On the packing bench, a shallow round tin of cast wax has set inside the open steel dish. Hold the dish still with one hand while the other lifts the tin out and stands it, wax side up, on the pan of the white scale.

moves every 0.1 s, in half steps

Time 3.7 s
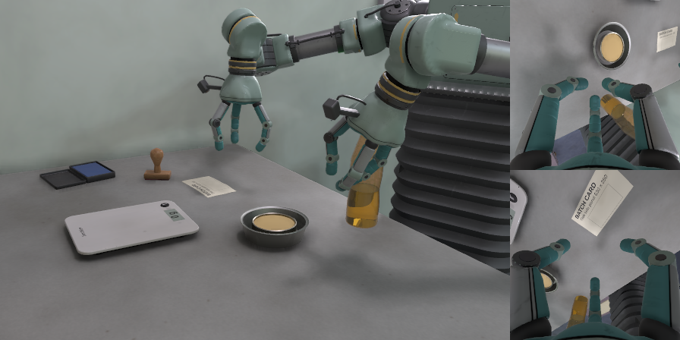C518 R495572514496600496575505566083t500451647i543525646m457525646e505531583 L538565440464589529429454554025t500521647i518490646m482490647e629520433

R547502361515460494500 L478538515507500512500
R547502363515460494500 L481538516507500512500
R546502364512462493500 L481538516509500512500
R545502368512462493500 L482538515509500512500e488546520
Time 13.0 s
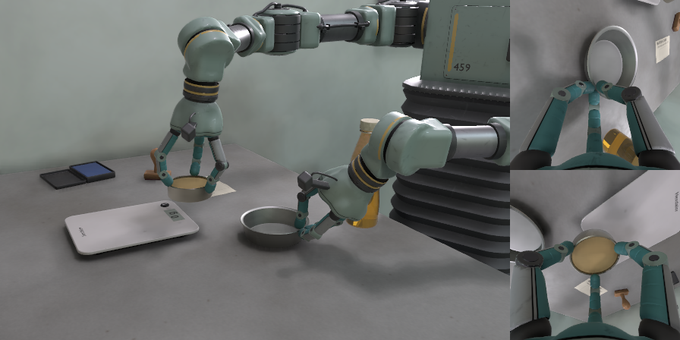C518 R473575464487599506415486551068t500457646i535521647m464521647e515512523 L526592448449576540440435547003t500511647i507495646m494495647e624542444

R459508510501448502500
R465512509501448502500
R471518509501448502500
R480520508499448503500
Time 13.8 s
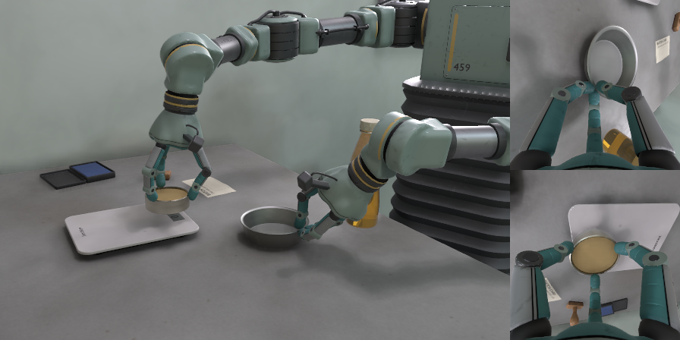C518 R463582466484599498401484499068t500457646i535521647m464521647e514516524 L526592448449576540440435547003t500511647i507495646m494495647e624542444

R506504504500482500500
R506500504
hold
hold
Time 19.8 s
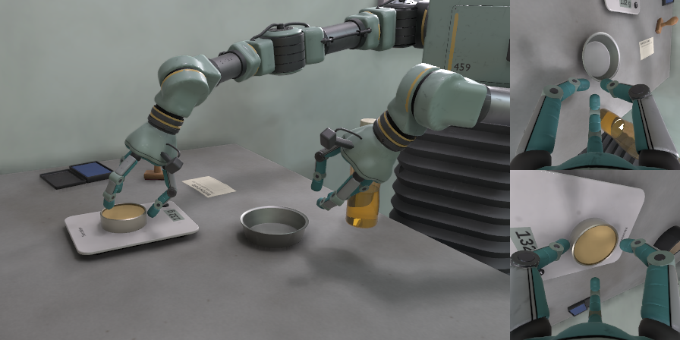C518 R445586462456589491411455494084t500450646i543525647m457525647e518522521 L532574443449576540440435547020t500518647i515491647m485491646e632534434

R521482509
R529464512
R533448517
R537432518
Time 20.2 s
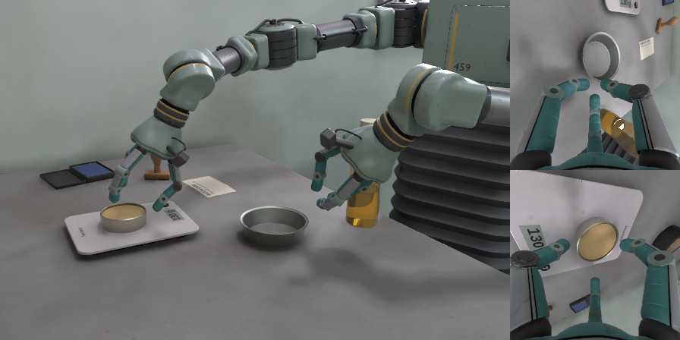C518 R448582463456589491411455494084t500450646i543525647m457525647e513519528 L532574443449576540440435547020t500518647i515491647m485491646e632534434

R539422517
R543420516
R543420516
R537432513500500500500
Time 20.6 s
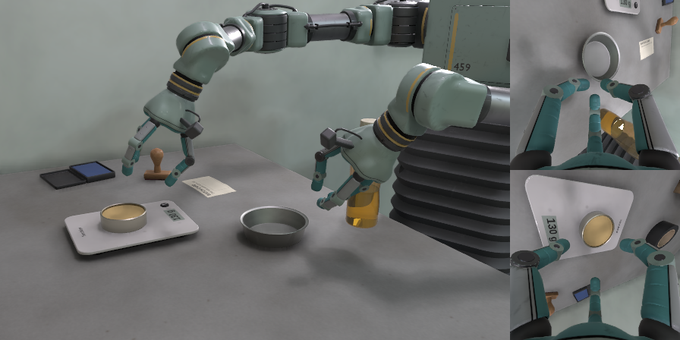C518 R454570466456589491411455494084t500450646i543525647m457525647e508511536 L533574443449576540440435547020t500518647i515491647m485491646e632534434

R530446512
R518466508
hold
hold
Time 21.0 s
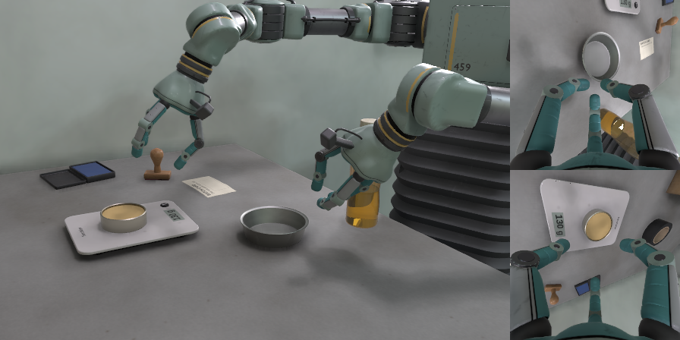C518 R457563467455589490411455494084t500450646i543525647m457525647e507507540 L533574443449576540440435547020t500518647i515491647m485491646e632534434

hold
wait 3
R502498499
R501498497
R501498497
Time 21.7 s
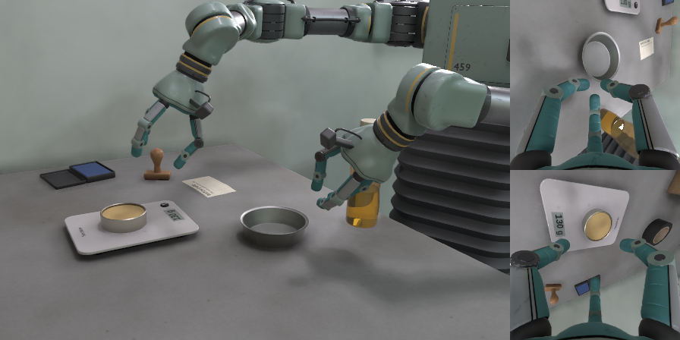C518 R457563467456589491411455493084t500450646i543525647m457525647e507507539 L533574443449576540440435547020t500518647i515491647m485491646e632534434

hold
hold
R503496501
hold
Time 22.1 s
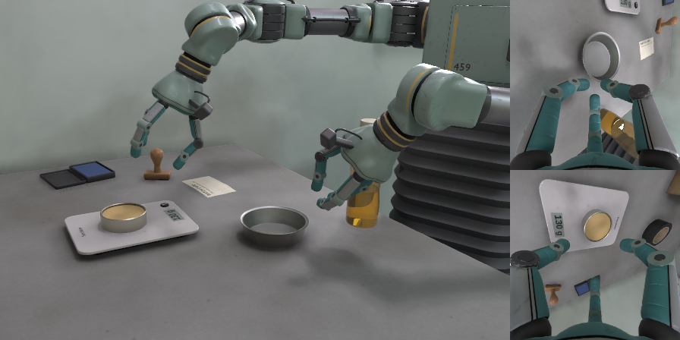C518 R457563466456589491411455493084t500450646i543525647m457525647e507507539 L533574443449576540440435547020t500518647i515491647m485491646e632534434

hold
hold
hold
hold
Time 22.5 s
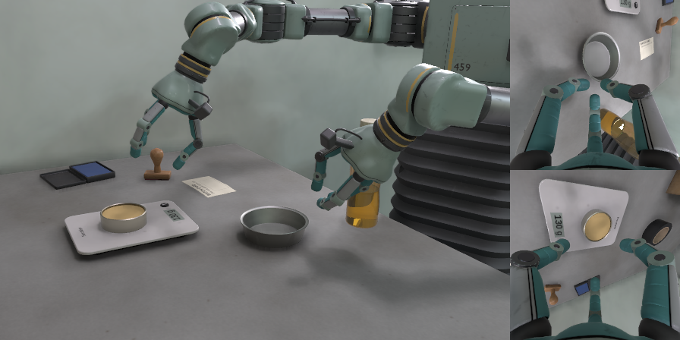C518 R457563466456589490411455493084t500450646i543525647m457525647e507507539 L533574443449576540440435547020t500518647i515491647m485491646e632534434

done
